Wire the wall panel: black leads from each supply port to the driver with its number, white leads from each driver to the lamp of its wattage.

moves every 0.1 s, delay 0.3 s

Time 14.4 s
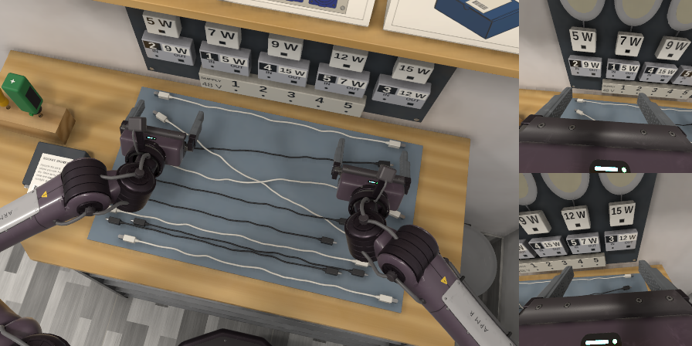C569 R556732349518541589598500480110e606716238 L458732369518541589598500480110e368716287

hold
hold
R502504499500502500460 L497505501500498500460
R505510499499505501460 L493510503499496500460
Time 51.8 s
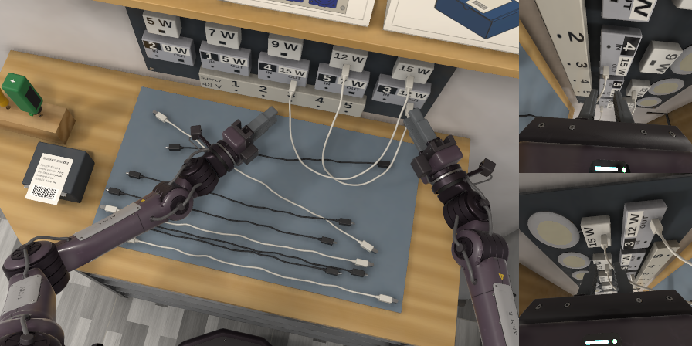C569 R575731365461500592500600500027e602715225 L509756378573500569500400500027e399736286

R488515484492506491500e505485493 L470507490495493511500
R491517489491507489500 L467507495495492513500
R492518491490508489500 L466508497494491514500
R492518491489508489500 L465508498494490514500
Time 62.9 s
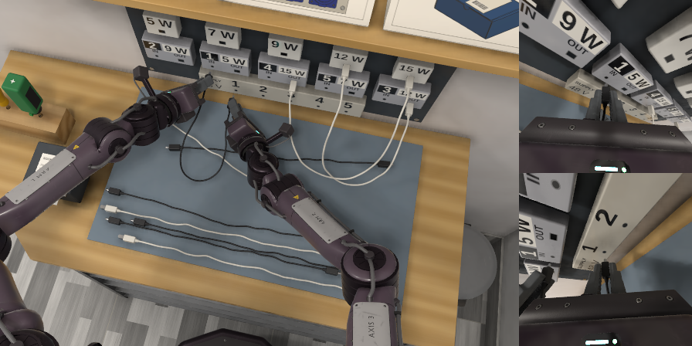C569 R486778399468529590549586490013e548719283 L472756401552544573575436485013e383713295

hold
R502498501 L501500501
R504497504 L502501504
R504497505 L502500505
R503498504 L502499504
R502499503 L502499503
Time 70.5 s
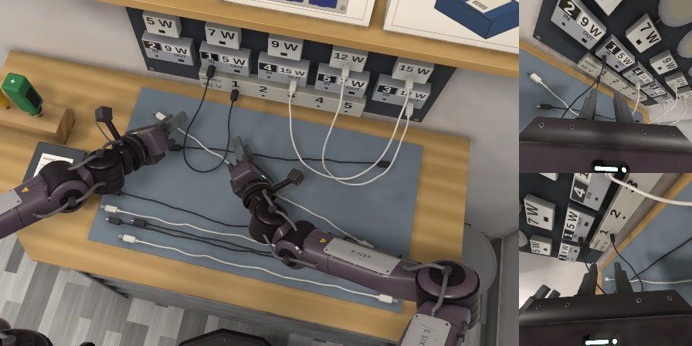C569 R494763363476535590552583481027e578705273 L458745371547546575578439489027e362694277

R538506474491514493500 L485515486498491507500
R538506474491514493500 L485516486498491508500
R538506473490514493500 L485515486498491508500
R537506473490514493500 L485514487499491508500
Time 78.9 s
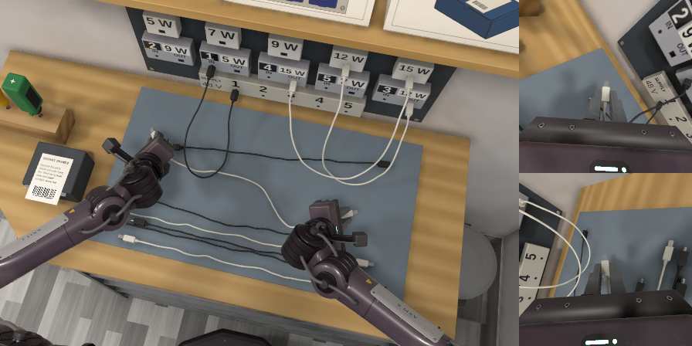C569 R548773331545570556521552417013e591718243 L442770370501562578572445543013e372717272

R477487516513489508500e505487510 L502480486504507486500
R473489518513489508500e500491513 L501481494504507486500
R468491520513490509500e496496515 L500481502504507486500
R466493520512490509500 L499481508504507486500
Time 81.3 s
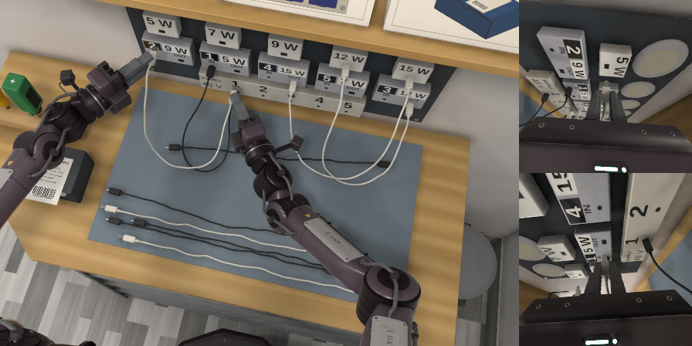C569 R487756394460500592500600501013e553720276 L446731402573500569500400500013e373712280

R501498501 L501499501
R501498499
L501498498
hold
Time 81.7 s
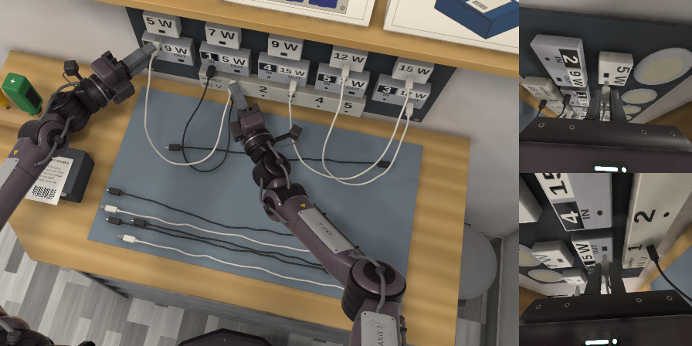C569 R486756397460500592500600500013e549720277 L446731405573500569500400500013e376712283

hold
hold
hold
hold
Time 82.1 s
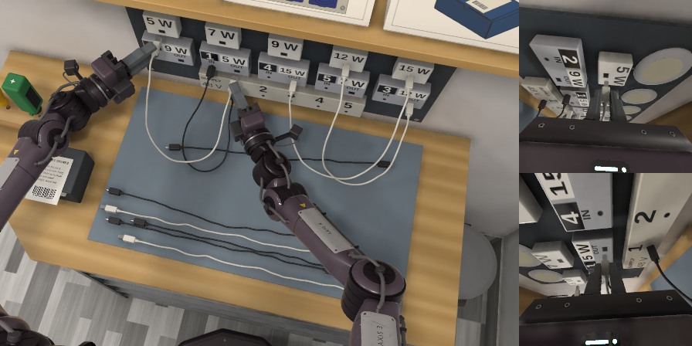C569 R486756398460500592500600500013e549720277 L446731405573500569500400500013e376712283

hold
hold
hold
hold
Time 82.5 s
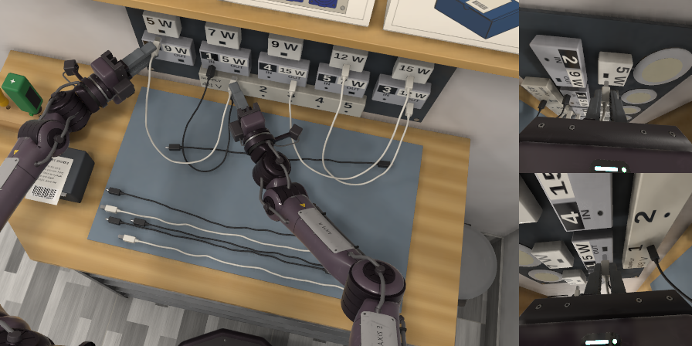C569 R486756398460500592500600500013e549720277 L446731405573500569500400500013e376712283

R502499501 L503499502
R504500504 L505500506
R504499505 L504500506
R503499504 L503499505
R502498503 L502499503
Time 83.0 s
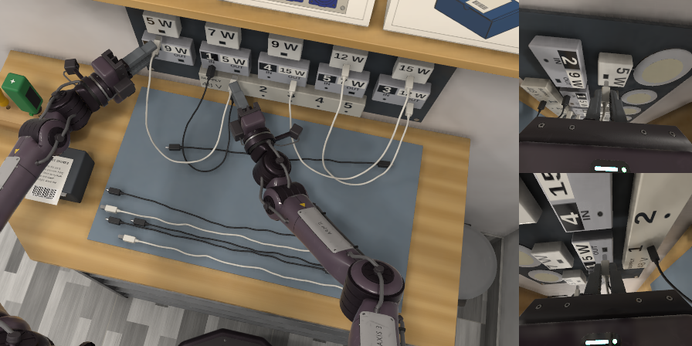C569 R486756398460500592500600500013e549720277 L447731406573500569500400500013e376712284

R502498503 L501499503
R502498504 L502498504
R502498504 L503498504
R502499502
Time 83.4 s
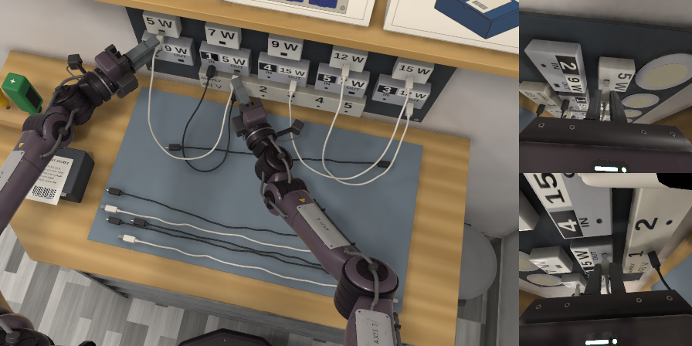C569 R487757401460500592500600500013e546719278 L447731409573500569500400500013e379713287

hold
L502499501
hold
hold
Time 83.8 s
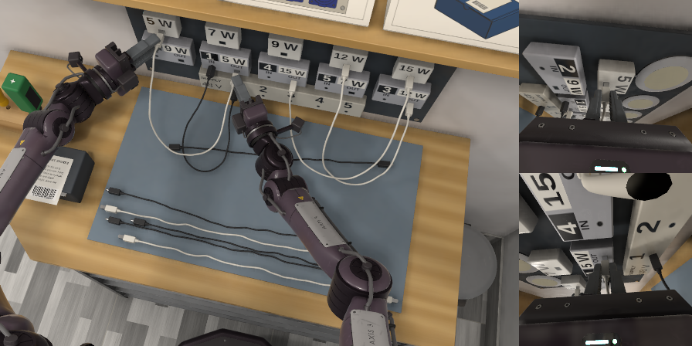C569 R487757402460500592500600500013e544719279 L448731410573500569500400500013e380712288

hold
R502499505 L502498504
R503499508 L503498508
R503499509 L504498510
R504499512 L504499512
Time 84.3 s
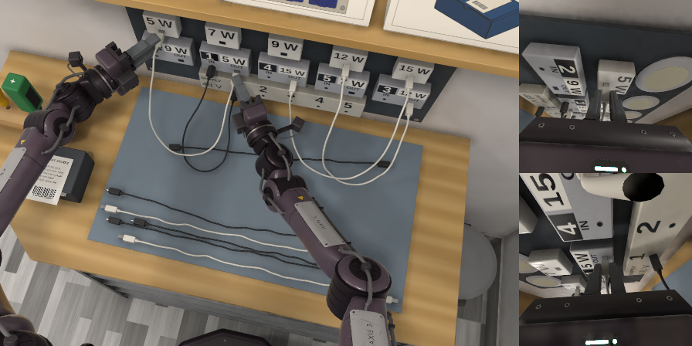C569 R487757403460499592500600501013e542719279 L448731411573500569500400500013e381712288

R504499511 L504499513
R504499511 L504499512
hold
L504499511
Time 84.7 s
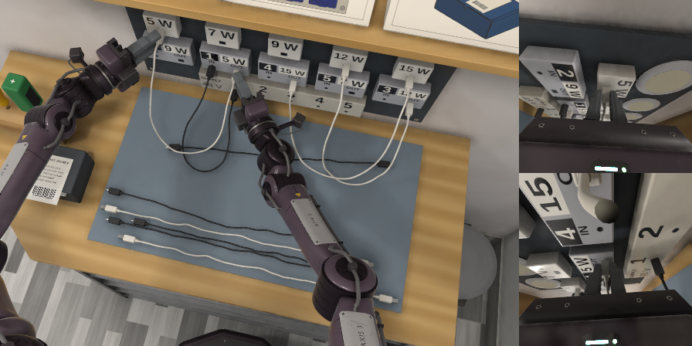C569 R488756404459500591500600501013e536718280 L448731412573500568500400500013e384712291

R503498506 L503499506
R502498501 L502499501
R501499497e511498500 L501499498
R501499496 L501499497
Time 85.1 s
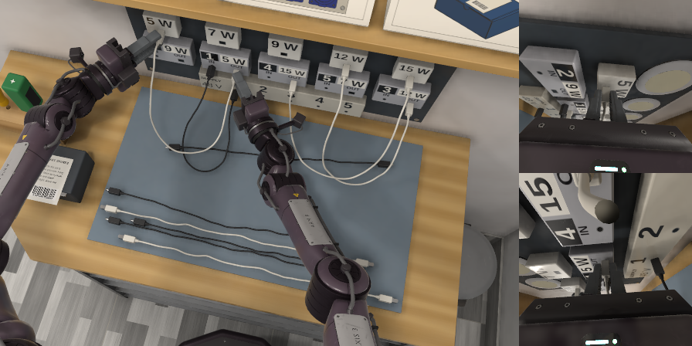C569 R488756404459500591500600500013e537718280 L448731412573500568500400500013e383712291

R501499496 L501499497
R501499496 L501499497
hold
hold
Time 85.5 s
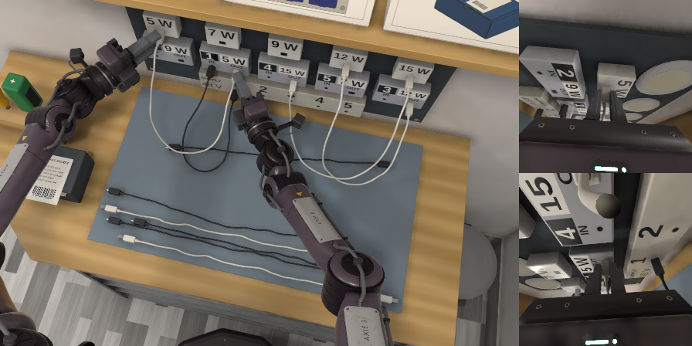C569 R488756404460500592500600501013e541717280 L448731412573500569500400500013e382712289

R501499496500500500514 L501499497500500500514
hold
hold
hold
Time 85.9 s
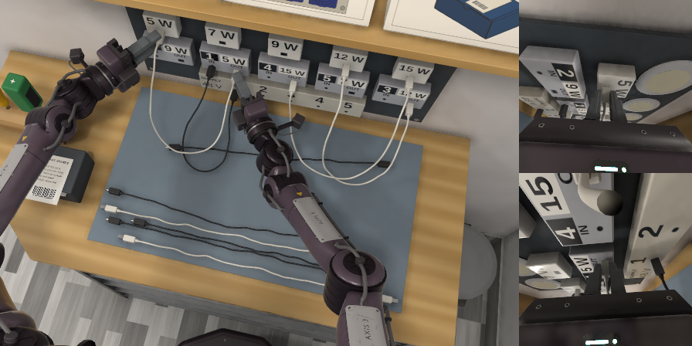C569 R488756404460499592500600501013e541717280 L448731412573500569500400500013e381712289

hold
hold
R502498497 L499499498
R503498494 L497499495
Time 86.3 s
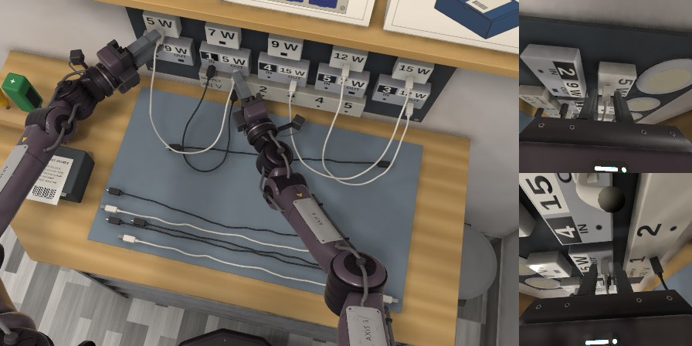C569 R488757404460500592500600501027e542718280 L448731411573500569500400500027e381712288

R505498487 L493498490
R506498478 L490498483
R506498469 L490498473
R504498461 L492498464
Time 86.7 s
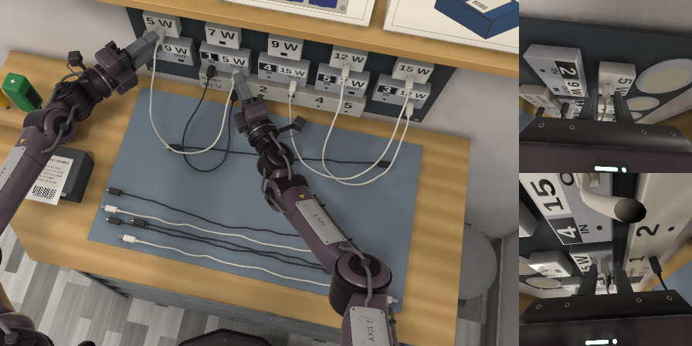C569 R489757401460500592500600500027e546718279 L446731410573500569500400500027e379712287

R501499455 L496499456
R498499451e527502484 L501499451
R499500452499501499500 L504501452500499501500
R505502457498502497500 L505504457499498503500
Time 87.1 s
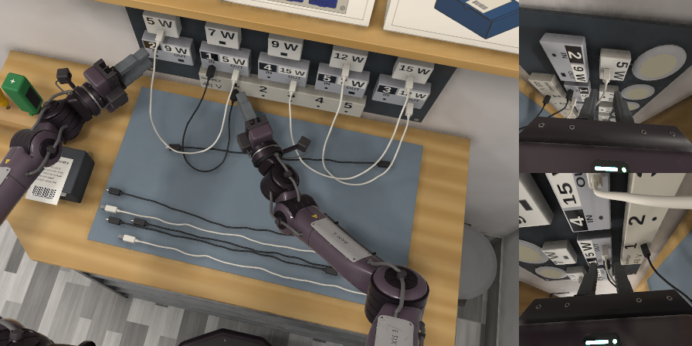C569 R490757385460500592500600500027e562719272 L443731395572500569500400500027e369710275

R514503466496503495500 L504508465497496507500
R523505475494505493500 L502512474496494510500
R529507482492506491500 L501516481495492512500
R533508485490506489500e524485491 L500519485494491513500
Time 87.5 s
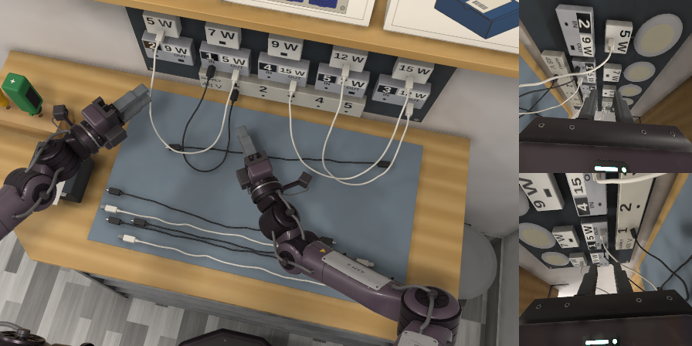C569 R492757368462504593504600497027e571719267 L444733378571504571504400502027e362705266

R535507487490507488500e522483492 L500518486493491514500
R536507487490507489500e519485490 L500518486493490514500
R536507486490507489500e518486489 L499518485494490514500
R536506485490508489500 L499518484493491514500
